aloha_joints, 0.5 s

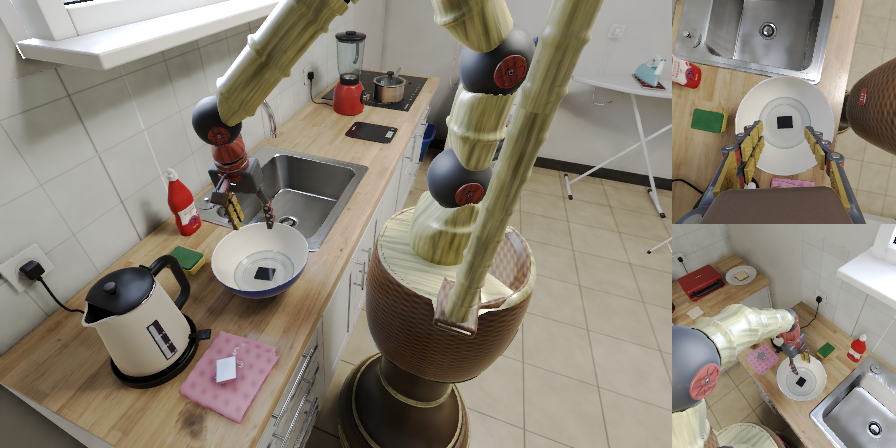R joints -26 -2 31 106 -16 49 114, 460 144 1124, 5 -21 -98, -97 -23 0, 66. Torso joints 330. Camera 49 652 1645, 28 -71 -65, -93 -37 0
[-0.452, -0.038, 0.545, 1.848, -0.286, 0.853, 1.987, 0.50, 0.330]

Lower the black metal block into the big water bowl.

done
